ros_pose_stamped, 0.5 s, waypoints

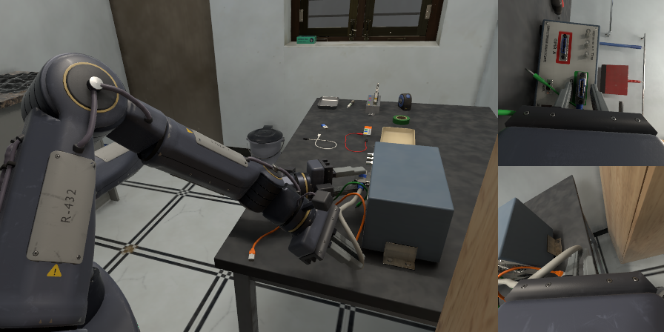R 561 -73 870, 59 -51 -63, -79 -54 -30, 8. L 723 94 904, 94 -34 1, -1 1 100, 35. Camera 196 -403 1320, 39 79 -47, 88 -46 -5
right_pose: {position: {x: 0.5606, y: -0.0729, z: 0.8697}, orientation: {x: 0.769, y: -0.473, z: 0.425, w: 0.069}}
right_gripper: {position: 0.0077}
left_pose: {position: {x: 0.7233, y: 0.0944, z: 0.9043}, orientation: {x: 0.575, y: 0.406, z: 0.408, w: 0.581}}
left_gripper: {position: 0.0355}

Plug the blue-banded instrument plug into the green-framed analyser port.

right_pose: {position: {x: 0.5752, y: -0.0887, z: 0.8693}, orientation: {x: 0.770, y: -0.472, z: 0.424, w: 0.069}}
right_gripper: {position: 0.0000}
left_pose: {position: {x: 0.7125, y: 0.0984, z: 0.9041}, orientation: {x: 0.574, y: 0.406, z: 0.408, w: 0.583}}
left_gripper: {position: 0.0449}
